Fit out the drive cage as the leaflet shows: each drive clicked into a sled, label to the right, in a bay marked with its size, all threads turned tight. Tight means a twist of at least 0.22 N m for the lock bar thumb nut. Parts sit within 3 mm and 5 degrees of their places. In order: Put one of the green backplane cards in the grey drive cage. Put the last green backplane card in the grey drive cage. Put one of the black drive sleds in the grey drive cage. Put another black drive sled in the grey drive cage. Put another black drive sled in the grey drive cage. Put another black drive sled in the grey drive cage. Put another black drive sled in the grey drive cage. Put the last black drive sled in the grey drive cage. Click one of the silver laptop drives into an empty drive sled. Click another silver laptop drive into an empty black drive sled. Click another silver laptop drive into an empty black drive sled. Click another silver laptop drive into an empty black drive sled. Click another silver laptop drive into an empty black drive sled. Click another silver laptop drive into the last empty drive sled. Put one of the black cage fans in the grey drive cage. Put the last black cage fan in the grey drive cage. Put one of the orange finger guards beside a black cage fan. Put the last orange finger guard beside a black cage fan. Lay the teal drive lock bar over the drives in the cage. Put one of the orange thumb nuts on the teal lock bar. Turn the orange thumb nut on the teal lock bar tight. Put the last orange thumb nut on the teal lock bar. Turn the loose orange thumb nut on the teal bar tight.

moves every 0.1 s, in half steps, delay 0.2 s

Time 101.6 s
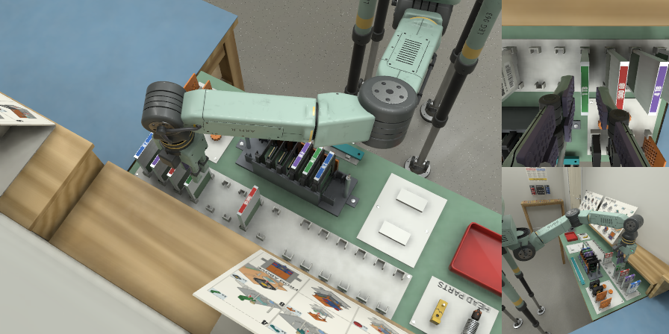C566 R448757362500600500415500552024e538708362

R502516499
hold
R500500500
R500500500498500501476
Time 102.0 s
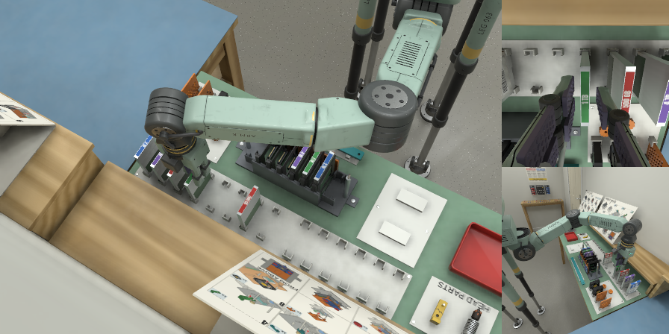C566 R448761361500600500415500552024e538710361

hold
hold
hold
hold
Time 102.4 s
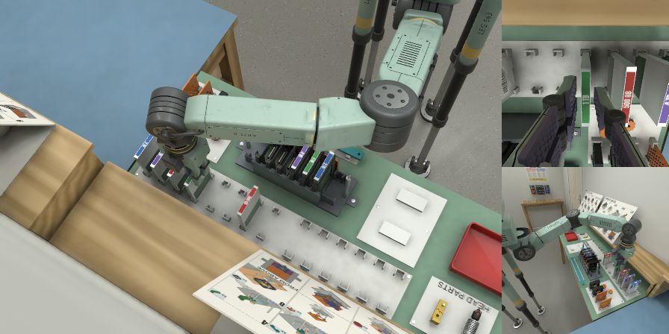C566 R448761361500600499415500552015e538710361

hold
hold
hold
hold
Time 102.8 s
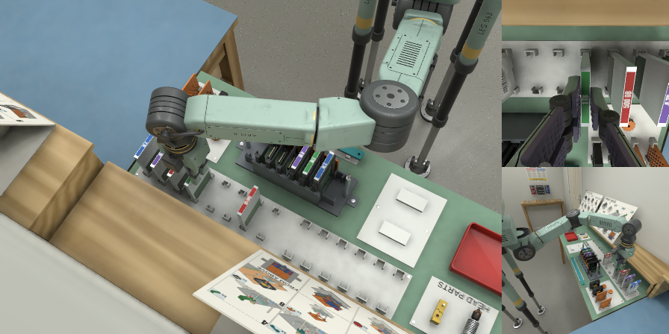C566 R448761361500600499415500552009e538710361

hold
R498484501
R501466502
R514448503
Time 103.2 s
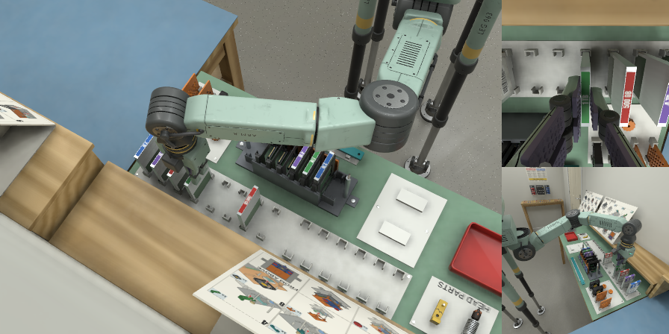C566 R448761361500600499415500552009e538710361

R529436504
R556428508
R579428515502500499500
R593430517
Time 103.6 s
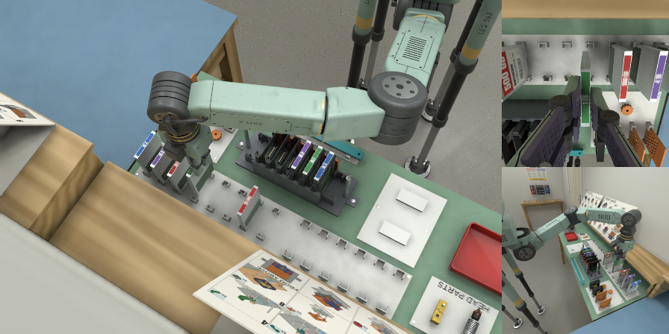C566 R453749362499600499415500552009e541705362

R597438520e579480493
R600454520e580502487
R609470519e589506489
R609484519
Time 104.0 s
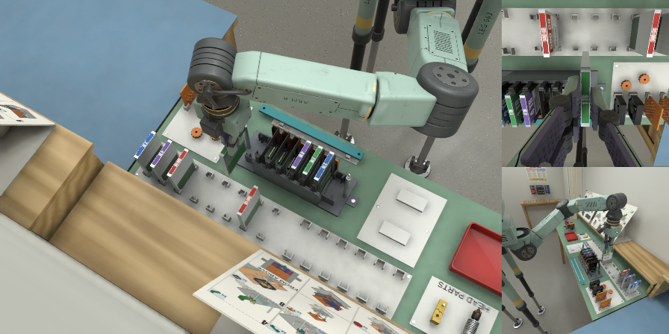C566 R473735367499600499415499552009e558698361

R601494519
R567512513
R535524506
R511520502
